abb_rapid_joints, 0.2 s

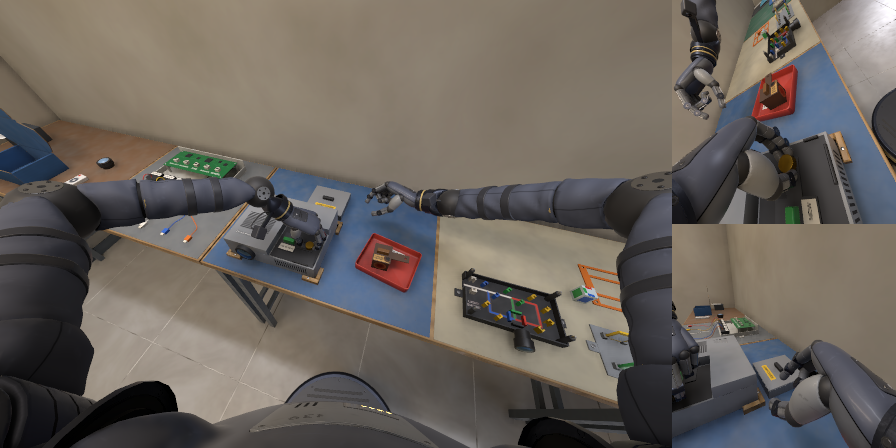R joints 93 33 -134 78 53 29 80, 618 -70 135, -6 71 -70, 83 43 36, 16, tips 15 25 125, 15 69 126, 7 43 74, -10 40 66, -21 39 60. L joints 82 43 -106 95 112 -42 -51, 498 113 79, 0 1 -100, -5 100 1, 17, tips 16 -31 124, 24 -63 125, 6 -63 125, -10 -43 56, -22 -42 51. Torso joints 775. Base. Head 4 50. Camera 126 6 631, 64 5 -77, 7 -100 0
T_ROB_R: MoveAbsJ [92.6,33.4,-133.9,77.7,52.8,28.6,79.7], vmax, fine, tool0;
T_ROB_R: g_MoveTo 15.9;
T_ROB_R: Set_thumb [15.1,25.2,124.7];
T_ROB_R: Set_index [15.4,68.9,125.8];
T_ROB_R: Set_middle [6.5,43.4,74.0];
T_ROB_R: Set_ring [-9.8,40.0,65.9];
T_ROB_R: Set_little [-21.0,38.7,59.7];
T_ROB_L: MoveAbsJ [82.4,43.4,-106.0,94.8,111.8,-41.6,-51.2], vmax, fine, tool0;
T_ROB_L: g_MoveTo 17.3;
T_ROB_L: Set_thumb [16.2,-30.8,124.0];
T_ROB_L: Set_index [23.5,-63.2,124.8];
T_ROB_L: Set_middle [6.0,-63.0,124.8];
T_ROB_L: Set_ring [-10.0,-43.0,55.7];
T_ROB_L: Set_little [-21.8,-41.6,50.7];
Set_torso [774.7];
Set_base [0.0,0.0,0.0];
Set_head [4.2,50.2];

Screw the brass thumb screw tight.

T_ROB_R: MoveAbsJ [92.7,33.4,-134.0,77.7,52.7,28.7,79.9], vmax, fine, tool0;
T_ROB_R: g_MoveTo 16.0;
T_ROB_R: Set_thumb [15.3,25.4,124.7];
T_ROB_R: Set_index [15.3,68.6,125.8];
T_ROB_R: Set_middle [6.5,43.5,74.2];
T_ROB_R: Set_ring [-9.8,39.9,65.7];
T_ROB_R: Set_little [-20.7,38.7,59.7];
T_ROB_L: MoveAbsJ [77.9,37.8,-98.1,83.9,119.3,-60.6,-77.2], vmax, fine, tool0;
T_ROB_L: g_MoveTo 2.4;
T_ROB_L: Set_thumb [13.2,-42.7,120.0];
T_ROB_L: Set_index [22.6,-57.1,123.2];
T_ROB_L: Set_middle [5.5,-56.1,122.6];
T_ROB_L: Set_ring [-10.2,-43.3,55.5];
T_ROB_L: Set_little [-21.5,-41.6,50.7];
Set_torso [773.6];
Set_base [0.1,0.0,0.0];
